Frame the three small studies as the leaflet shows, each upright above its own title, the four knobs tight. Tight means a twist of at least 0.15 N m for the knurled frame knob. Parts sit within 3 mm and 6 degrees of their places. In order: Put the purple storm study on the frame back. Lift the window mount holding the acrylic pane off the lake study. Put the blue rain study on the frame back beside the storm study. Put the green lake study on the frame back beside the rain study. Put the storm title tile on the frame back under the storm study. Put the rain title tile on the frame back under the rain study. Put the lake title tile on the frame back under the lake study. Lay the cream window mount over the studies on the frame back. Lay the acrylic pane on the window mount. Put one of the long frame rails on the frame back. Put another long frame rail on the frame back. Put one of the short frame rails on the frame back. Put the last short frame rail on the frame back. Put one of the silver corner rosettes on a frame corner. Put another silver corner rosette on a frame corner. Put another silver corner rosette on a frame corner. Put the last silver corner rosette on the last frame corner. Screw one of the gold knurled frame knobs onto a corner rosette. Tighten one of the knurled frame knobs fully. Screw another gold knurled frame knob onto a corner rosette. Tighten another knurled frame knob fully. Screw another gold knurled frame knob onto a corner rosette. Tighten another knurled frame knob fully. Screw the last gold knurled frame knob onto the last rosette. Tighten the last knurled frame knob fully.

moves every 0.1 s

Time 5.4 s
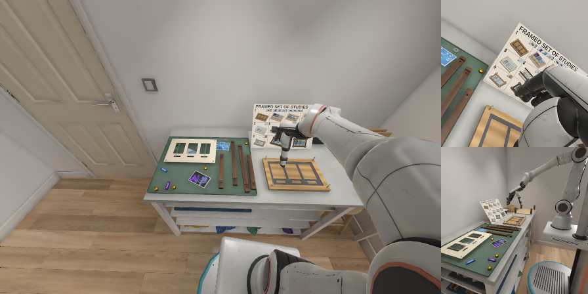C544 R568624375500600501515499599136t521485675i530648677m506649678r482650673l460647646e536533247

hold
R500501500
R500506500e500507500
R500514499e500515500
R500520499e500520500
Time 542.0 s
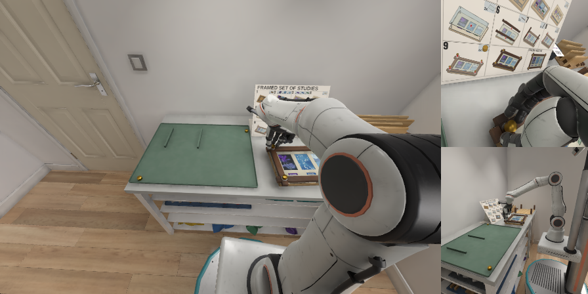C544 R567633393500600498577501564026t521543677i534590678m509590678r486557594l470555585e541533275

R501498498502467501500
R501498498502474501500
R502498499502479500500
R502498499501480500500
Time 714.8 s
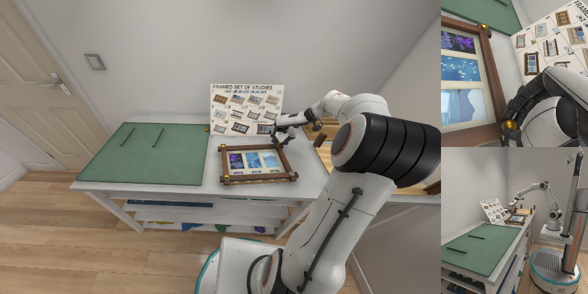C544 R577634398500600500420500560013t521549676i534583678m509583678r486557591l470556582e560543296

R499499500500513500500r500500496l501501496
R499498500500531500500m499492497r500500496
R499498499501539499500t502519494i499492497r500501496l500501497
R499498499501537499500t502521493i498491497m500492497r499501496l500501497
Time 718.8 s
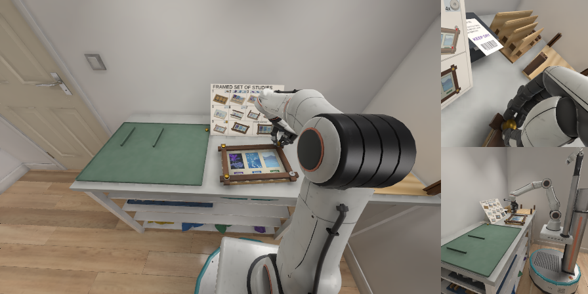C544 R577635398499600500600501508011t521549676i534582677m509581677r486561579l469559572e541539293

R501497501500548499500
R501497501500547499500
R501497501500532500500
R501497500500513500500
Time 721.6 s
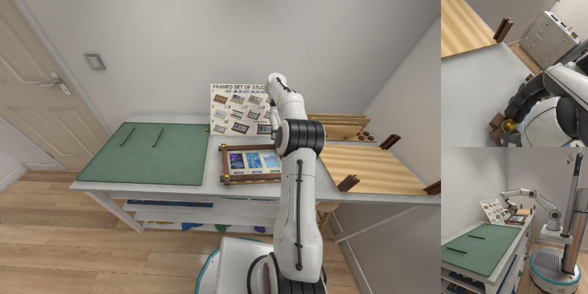C544 R577634398500600500527500404026t521543677i534590678m510590678r486558587l469556579e549565327

R501497498500498500500l501499505
R501498498500485500500r500500503
R500499499500471500500r500500503
R498498499500463500500r500500503
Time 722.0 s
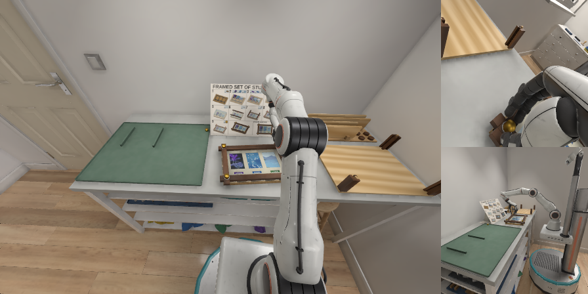C544 R577634398500600500542500409026t521543677i534590678m510590678r486558590l470555584e546561323

R499498499500459500500r500500503
R500498499500455500500r500499502
R500498500500453500500
R499497499501453500500
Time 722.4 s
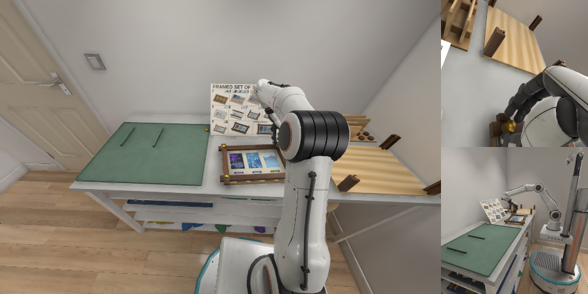C544 R577634398500600499587500451026t521543677i534590678m510590678r486557594l470555584e542547308

R499498499501453500500
R499498498501453500500
R499498498501452501500
R499498498501452501500
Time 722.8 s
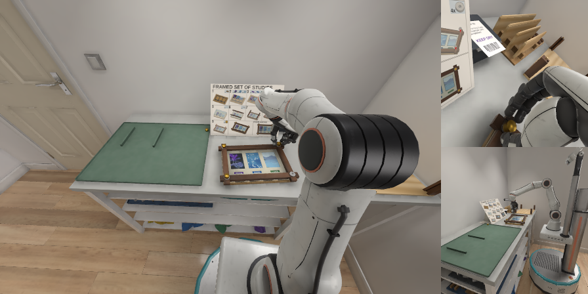C544 R577634398500600498596501529026t521543677i534590678m510590678r486557594l470555584e542537288

R500498498502456501500
R501498498502465501500
R501498498502473501500
R501499499502475501500
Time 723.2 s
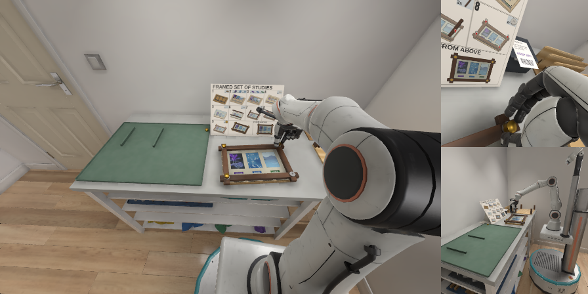C544 R576634398500600499566501575026t521543677i534590678m510590678r486557594l470555584e543534276

R501499499501478500500
R502500499501488500500
hold
R500501499501500501500
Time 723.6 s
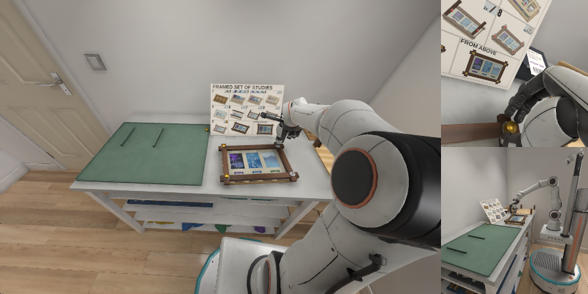C544 R577634398500600499549500587026t521543677i534590678m510590678r486557594l470555584e544533274

hold
hold
Rt501502500i500498500m499499500
Rt501506500i500494500m499495500
hold
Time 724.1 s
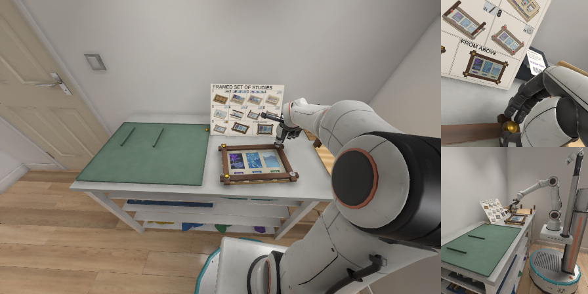C544 R577634399500600500550500587024t521544677i534589678m509590678r486557594l470555584e544533274

Rt500505500i500494500m500495500
Rt500499500i500494500m500495500
R501499499i500494500m500495500
Ri500493499m500500499
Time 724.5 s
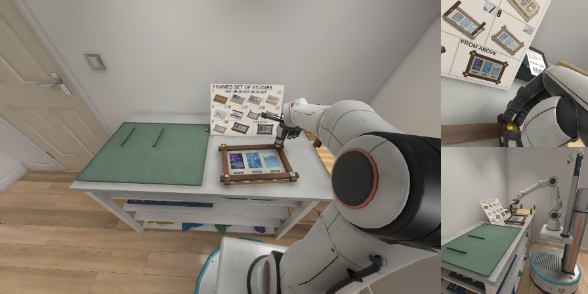C544 R577634398500600500550500587015t522545677i534580679m509584679r486557594l470555584e544533274

Ri500493499m500501499
Rt500508498i499497499m500496498r500500499
Rt501515496i498495498m500492498r500500496l500501497
Rt501513496i498496498m500493498l501501496
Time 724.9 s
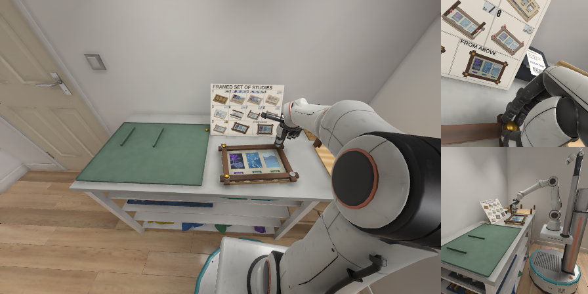C544 R577634398500600500550500587012t522547677i534577678m509583678r486557592l470556583e544533274

R500499499500507500500t501513497i498495498m500493498r500500496
R500499499500518500500t501515496i498493498m500492497r500500496l501501497
R500499499500524500500t501517495i498492497m499490496r500500496l501501497
R500499499500526499500t503519494i498491497m499488495r500501496l500501497
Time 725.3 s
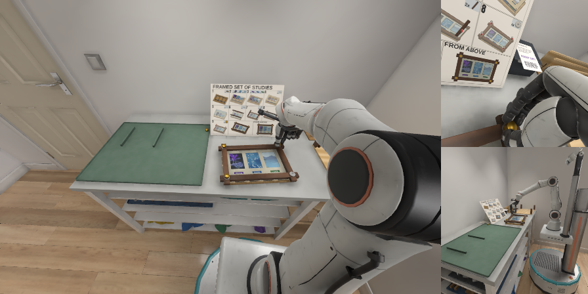C544 R577634398499600500567500574010t520548676i534577678m509584679r486557587l470557578e543534275

R500500499499532499500t505522493i498491496m499487494r500501496l500501497
R501499499499541499500t506523492i497491496m499486493r500501496l500501497
R500499499499535499500m499485493r499501496l500501497
Rt508523493i498491497m499483493l500501497
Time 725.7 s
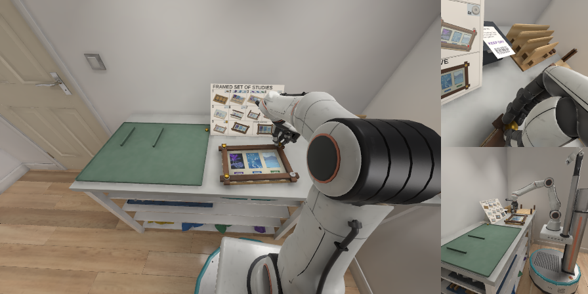C544 R577634398500600501595500531009t518550676i533575677m509586679r486558582l470559574e542536286

R500499499499504500500i498492497m499482492r499502498
Rt504519494i499494498r500502498
Rt502519493i498494497
Rt501509497i499497499m500491497r500500499
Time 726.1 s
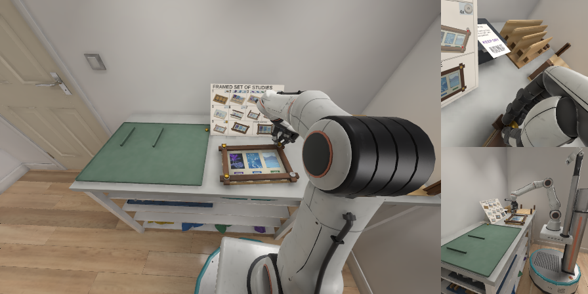C544 R577634399500600500596500528007t523551676i533574677m509586679r486560580l469559572e541537287

Rt499500500i500501500m501500500r500499501
Rt500499500m500501500
R500499498t500499500i500501500m500501500
Rt500498500i500502500m499501500
Rt500497500i500503500m500503500
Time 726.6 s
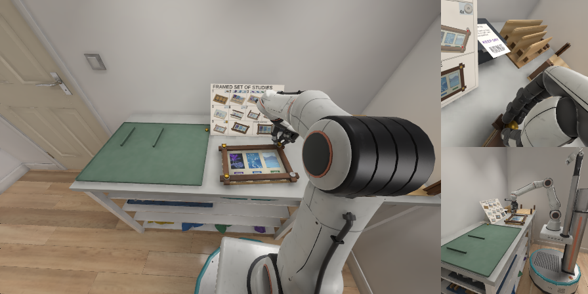C544 R577634398500600500596500528012t523549676i534576677m509589680r486559581l469559573e542537287

Rt500493500i501515501m500506499r500498504l500499502
Rt499495500i501516500m500504498r500499508l501497508
Ri500512500m500500499l500498505
Ri499502500m500497499r500500504
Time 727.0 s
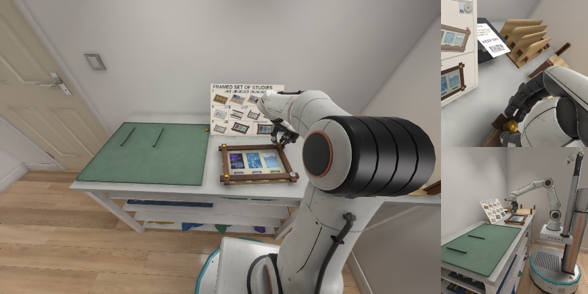C544 R577634398500600500596500528028t522543676i534592678m509593678r486557588l469557579e542537287

R501499498r500500503l501498504
R503499496i500501500m500499500r500500506l501499506
Rt500504500i500496500m500495500
R501499498
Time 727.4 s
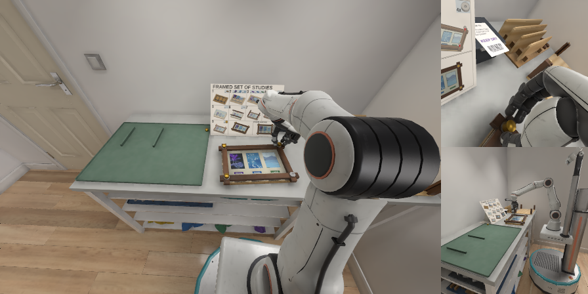C544 R577634398500600500596500528027t522543676i534592678m509590678r486557593l470555583e542537287

Rm500495500
Rt500503500i500495500m500495500
Rt500503500i500495500m500495500
Rt499499500i500495500m500499500
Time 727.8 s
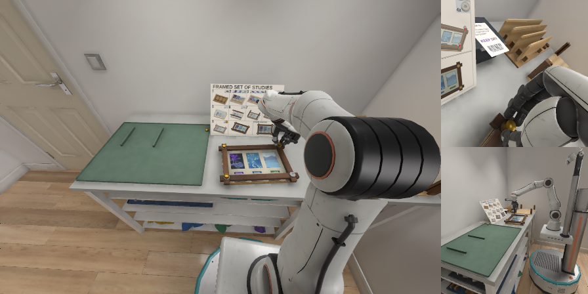C544 R577634397500600500596500528016t522547677i534584678m509584678r486557594l470556584e542537287

Ri500495500
Ri500495500
Rt500507499i499498499m500496499r500500499
Rt501516496i498494497m499491497r500500496l501500497
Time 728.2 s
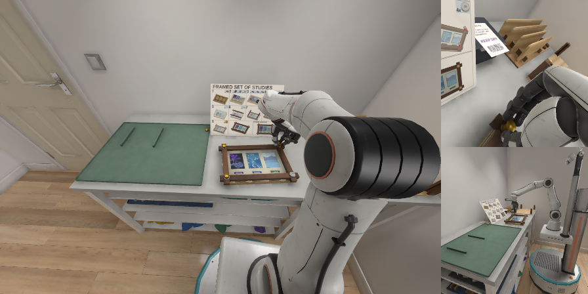C544 R577634398500600500596500528014t521546676i534581679m509584678r486557594l470556584e542537287

Rt502523493i498490496m499488495l501501496
Rt502519494i498491496m499490495r500500496
R501499499500512500500t502514495i499493497m500492496r500500496l501501496
R501499499500532500500r500500496
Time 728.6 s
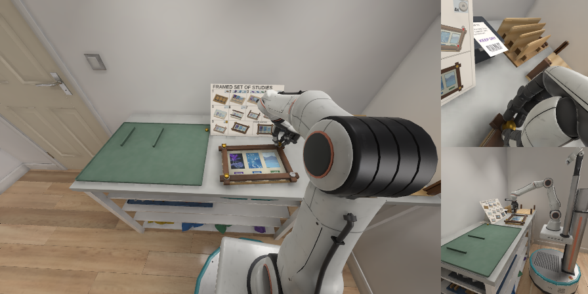C544 R577634398500600500598500522011t521549676i534581677m508582678r486557589l470557580e542537288

R501499499500545499500t502517494i498492497m500491496r500501496l500501497
R501499499500548499500t504520494i498492497m500490496r499501496l500501497
R500500499500540500500t506522493i498491497m499489495r499501496l500501497
R500500499499521500500t508522493r500501496l500501497
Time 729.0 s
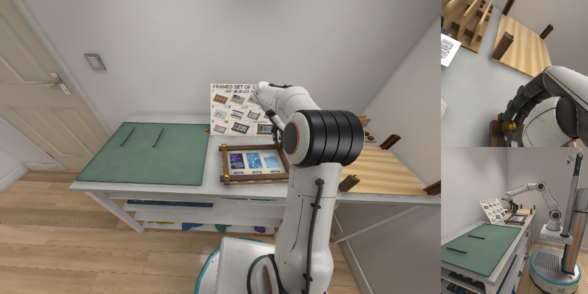C544 R577634397500600501593500464010t516549675i534580677m509582678r486558584l470558576e542546306

Rt510521493r500501497l500501497
Rr500502497
hold
Rt506512497i498495498m500494497r500501500
R501499498500501500500t500501500i500499500m500499500r500499501l500500501
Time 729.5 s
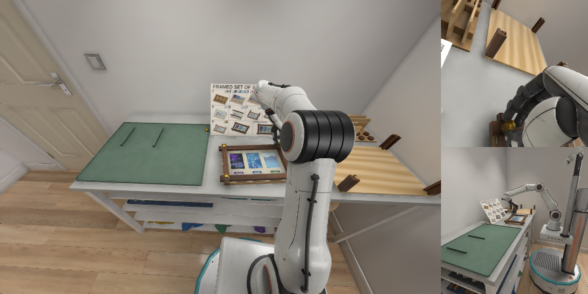C544 R577634397500600500589500455010t516550675i535580677m508582678r486560580l469559573e542547308

Rt500499500i500501500m500501500
Rt500499500i500502500m500502500
R500500499t501499500i500502500m500503500
Rt501498500i500502500m500503500
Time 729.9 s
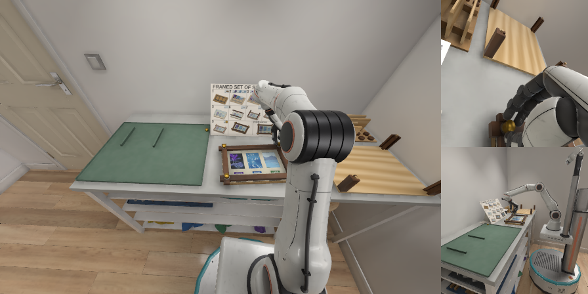C544 R577634397500600500589500454015t515547676i535583677m508584678r486559581l469559573e542547308

Rt503495500i500507500m500506500r500499503l500499502
Rt504495500i499507500r500499506l501497507
Rt504498500r500499504l501498504
Rt503500501r500499508l502497505
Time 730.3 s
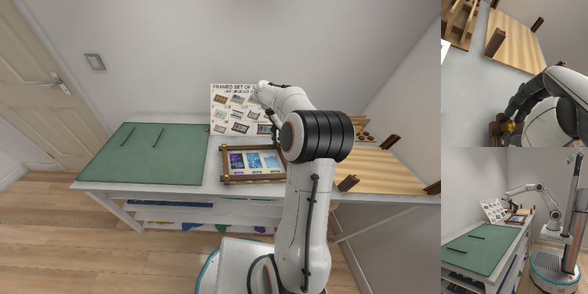C544 R577634397500600500589500454026t519542676i534590677m508590678r486558586l469557579e542547308

Rt502504501i500497501m501496500r500499508l501499506
hold
Rt501505500i500496500m500495500
Rt500505500i500494500m500495500
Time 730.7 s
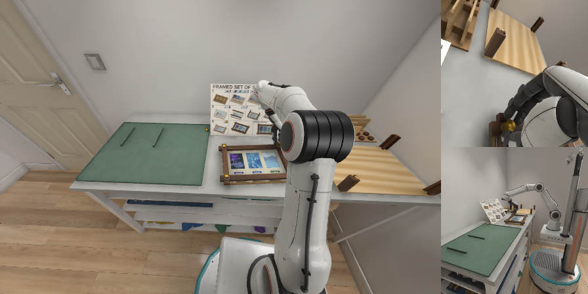C544 R577634397500600500589500454018t521546677i534586678m509585678r486557594l470555584e542547308

Rt501500500i500494500m500495500
Rt500499500i500494500m500495500
Rt500503499i499498499m500499499
Rt501510498i499497499m500498499r499501498l500500498
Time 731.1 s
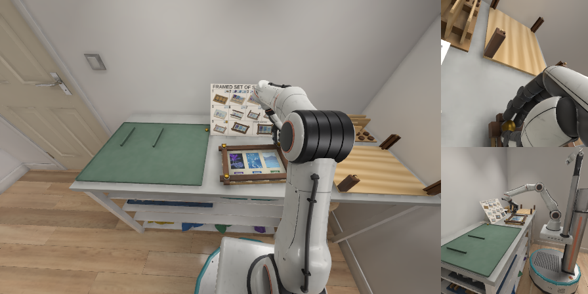C544 R577634397500600500589500454015t521546677i534582678m509582678r486557594l470556584e542547308

Rt501514496i499496498m500496498r500500496l501500496
Rr500500496
R501499499500492500500t501509497r500500496l501501496
R501498499500476501500t501509498r500500496l501501496
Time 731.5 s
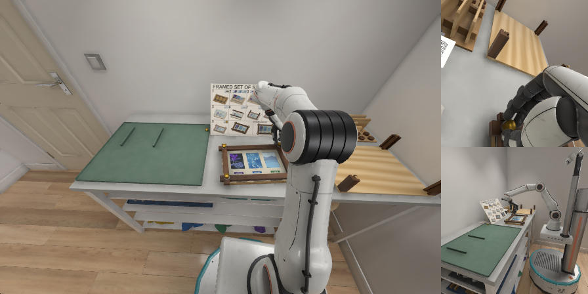C544 R577634397500600499593500462012t522548676i534582678m509582678r486557589l470556579e542547307

R501498499500463501500t501510498r500500496
R500498499501459500500t499511497r500501496l500501497
R500498500501466500500t498513496i499494498r500501496l500501497
R500498500501482500500t497513496m500496498r499501496l500501497
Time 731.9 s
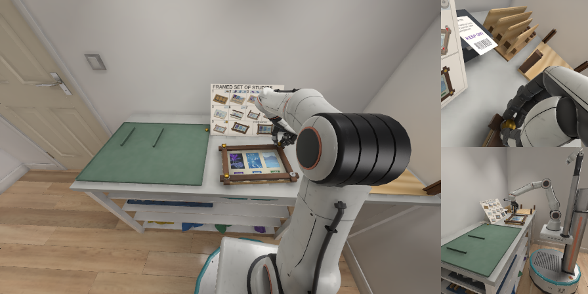C544 R577634397500600499599500514012t524549677i534583678m509581678r486558584l470558575e541539292

Rr499501496l500501497
Rt496512496
Rr500502498l500501498
Rt498507498i499496499m500498499r500501500l500501500
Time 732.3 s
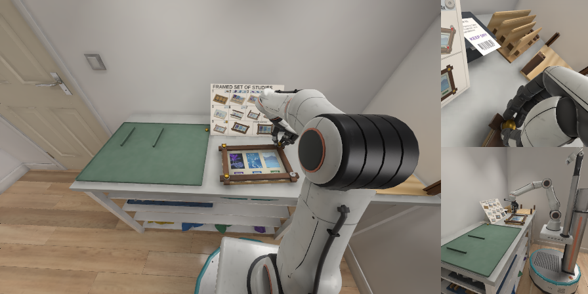C544 R577634397500600499599500515012t523549676i534582678m509581677r486559580l469559572e541538290

Rt501501500i500499500m500499500r500499501l500500501
Rt501499500i500501500m500501500r500499501
Rt500499500i500502500m500501500l501499501
Rt500498500i500503500m500502500
Rt500498500i500503500m500502500
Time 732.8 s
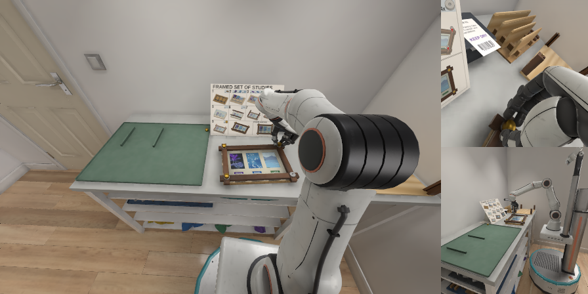C544 R577634397500600500599500515016t524546677i535585678m509584678r486558581l469558574e541538290

Rt499495500i500506500m500507500r500499503l501498503
Rt499497500i499504500m500508500r500499506l501497504
Rt498499500m500505500r500498505l501498507
Rt499500500m500501500r499501506
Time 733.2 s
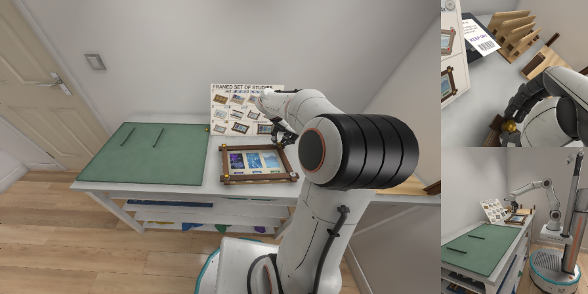C544 R577634397500600500599500515027t522543677i534590678m509591678r486556587l470555578e541538290

Rt499507500i500494500m500495500r500501507l500500506
hold
Ri500494500m500495500r500500503
Rt500500499i500494500m500495500
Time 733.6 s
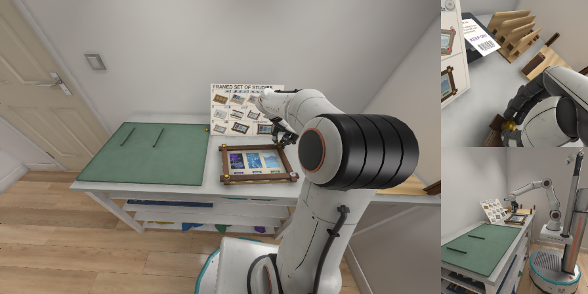C544 R577634397500600500599500515016t522547677i534584678m509586678r486557593l470555584e541538290

Ri500494500m500495500
Ri500499500m500494500
Rt501515496i498493497m500495497r500500499l501500499
Rt503530490i497486494m499489493r500500496l501501496
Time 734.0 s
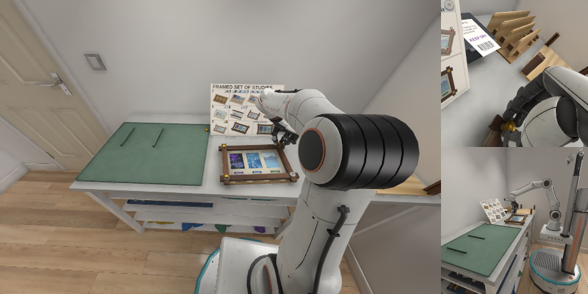C544 R577634397500600500599500515013t522547676i534581679m509582679r486557593l470555584e541538290

Rt504536487i496483493m499486492
Rt503529490i497486495m499488495r500500496l501501496
R501499499501508500500t503527490r500500496l501501497
R501499499501526500500m500488494r500501496l501501497
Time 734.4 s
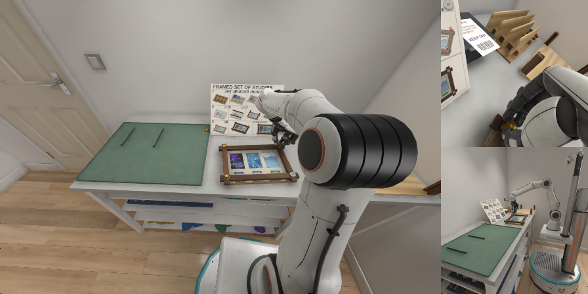C544 R577634397500600500599500510010t521550676i534581678m508582678r486557588l470557579e541538291

R502499499500539500500t504531488i496484493m500486493r500501496l500501497
R501499499499544500500t506535486i496482493m499484492r500501496l500500497
R501499498499536500500t508538483i496482492m498481490r500501496l500501497
R500499498499519500500t511538484r499501496l500501497
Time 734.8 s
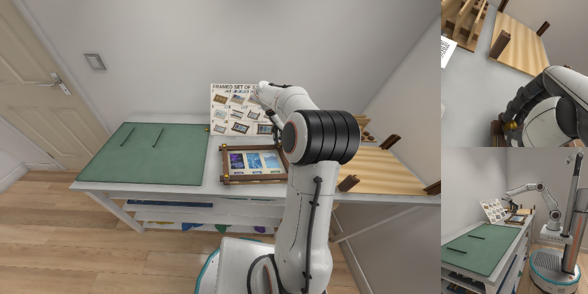C544 R577634397500600501589500455009t516551675i534579678m508584678r486558583l470558575e542547307

Rr499501497
Rt512533487i496485494m500482491r499502498l500501498
Rt513537484i495483493m500480490
Rt507521493i497490496m500489495r500501500
Rt500502500i500499500m500499500r500499501l500499501
Rt500499500i500501500m500501500
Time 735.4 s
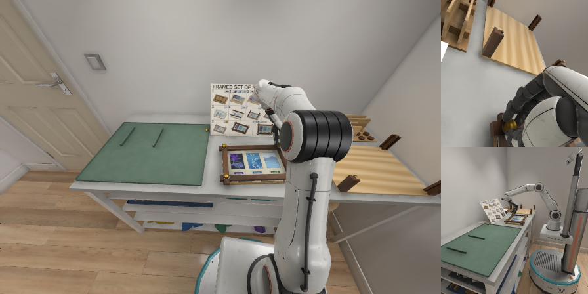C544 R578634397500600500587500451009t516551676i535579678m508584678r486560580l469559573e542548309

Rt500499500m500501500
Rt500499499i499501499m500502499l501500500
Rt500498499i500502499m500502499
Rt502494500i500508500m500507500r500499503l501498503
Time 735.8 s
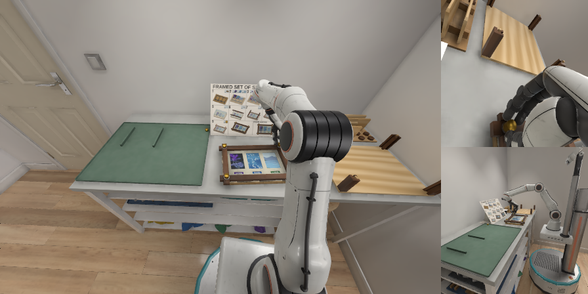C544 R577634397500600500587500451015t515548675i535582678m508587677r486559581l469558573e542548309

Rt504494501i500510500m501506501r501496505l501498505
Rt505496501i499508500m501502500r500499508
Ri499502500m501498500r500500505l501497504
Rm500498500r500500503l501498504
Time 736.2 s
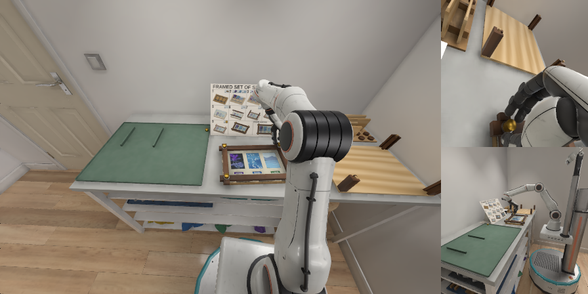C544 R577634397500600500587500451027t520543676i534592677m509591678r486557589l470556579e542548309

Rr500500503
Rr500500503l501500502
Rr500500503l501500502
Rr500500503l500501502
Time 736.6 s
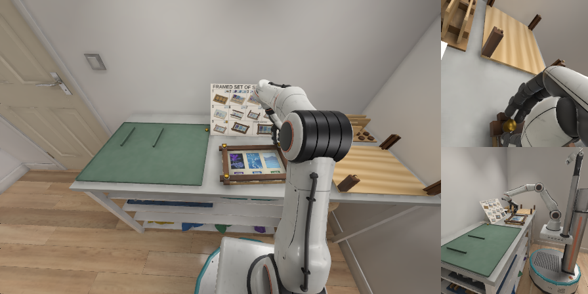C544 R577634397500600500587500451026t521542676i534591678m509590678r486556592l470554583e542548309

R500495500
R500487500l500501501
R500480499
R501478499
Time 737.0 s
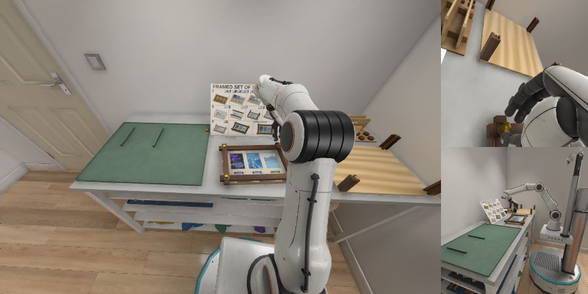C544 R577628397500600500587500451026t521542676i534591678m509590678r486557594l470555584e542547308

R501483499
R500492499
hold
hold
hold
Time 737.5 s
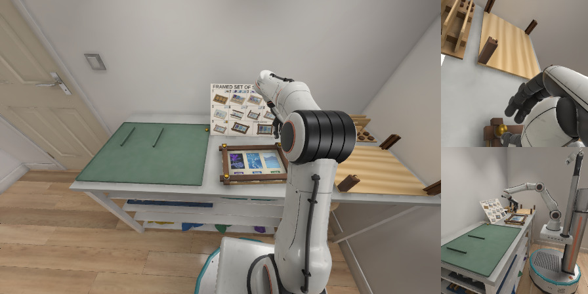C544 R577625397500600500587500451026t521542676i534591678m509590678r486557594l470555584e542547308

Rt501499501i500502501
Rt500488503i498515504m499492495
Rt500468504i495533504m499474469
R501499499t501457501i491546499m500471445
Rt501457496i493539495m502484442
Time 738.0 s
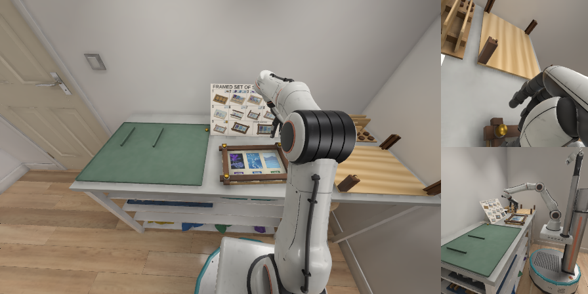C544 R577625397500600500587500451051t521520680i531617682m506569656r486557594l470555584e542547308

Rt501472495i493523495m501498463
hold
Rm500501495
hold
